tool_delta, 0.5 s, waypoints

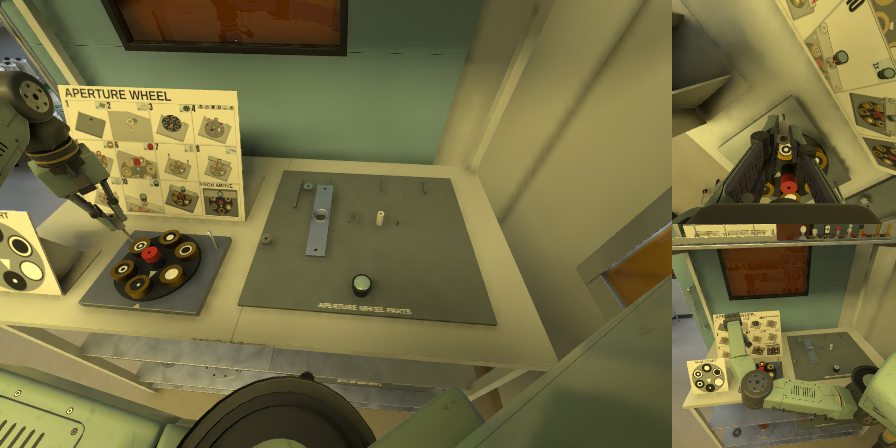R -470 412 397, 0 100 1, 66 0 75, 13. Base. Camera 1310, 0 74 67, 100 0 0

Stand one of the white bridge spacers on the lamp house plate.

R500500541500500500494 B500500500
